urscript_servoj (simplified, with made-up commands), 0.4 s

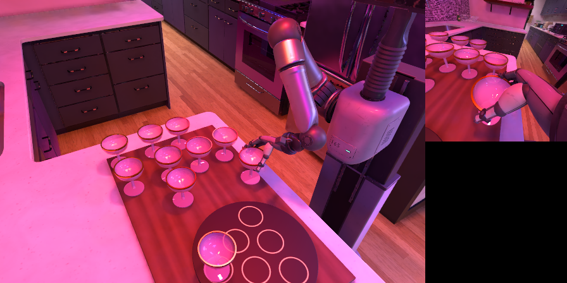R joints 149 15 44 137 104 89 34, 373 -146 1014, 61 -22 -77, -34 -94 0, 81, tips 13 -9 103, 19 91 104, 3 83 105, -10 81 102. Torso joints 751. Base. Camera 869 309 1623, -47 -62 -63, -80 60 0
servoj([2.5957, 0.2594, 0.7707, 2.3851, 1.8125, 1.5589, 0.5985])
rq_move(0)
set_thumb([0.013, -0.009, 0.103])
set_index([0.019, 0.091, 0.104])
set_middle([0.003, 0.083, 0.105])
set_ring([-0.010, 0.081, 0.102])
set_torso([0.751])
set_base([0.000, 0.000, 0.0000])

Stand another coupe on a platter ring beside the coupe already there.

servoj([2.6510, 0.2622, 0.8453, 2.2910, 1.8745, 1.6196, 0.4563])
rq_move(40)
set_thumb([0.013, 0.020, 0.106])
set_index([0.017, 0.070, 0.108])
set_middle([0.004, 0.071, 0.105])
set_ring([-0.010, 0.080, 0.102])
set_base([0.000, 0.000, -0.0001])
